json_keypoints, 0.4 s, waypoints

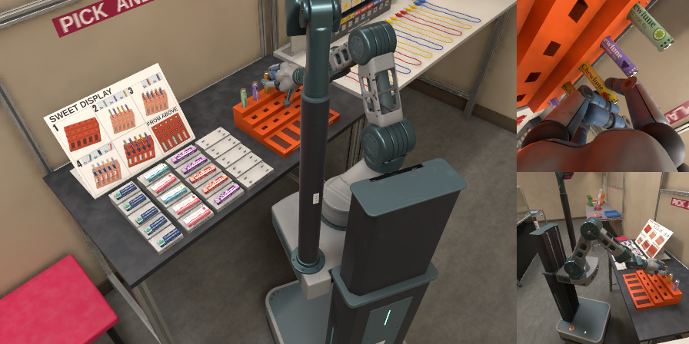R 662 16 1002, 80 41 -44, 40 19 90, 0, tips 0 23 127, 18 0 161, 0 -18 94, -17 0 161. Base. Camera -615 425 1875, 68 -18 -71, -31 -95 -6
{"arm": {"points": [566.1, -33.2, 1055.0, 658.0, 14.4, 993.4, 665.9, 18.2, 1011.4], "thumb": [0.0, 23.2, 126.7], "index": [17.7, 0.0, 161.2], "middle": [0.0, -17.6, 94.0], "ring": [-16.7, 0.0, 160.8]}, "base": [0.0, 0.0, 0.000]}

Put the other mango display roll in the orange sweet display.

{"arm": {"points": [569.7, -31.0, 1039.7, 660.3, 15.5, 975.4, 668.7, 19.6, 993.4], "thumb": [0.0, 28.4, 120.5], "index": [1.8, 0.0, 153.9], "middle": [0.0, -22.8, 95.2], "ring": [0.5, 0.0, 151.9]}, "base": [0.0, 0.0, 0.001]}
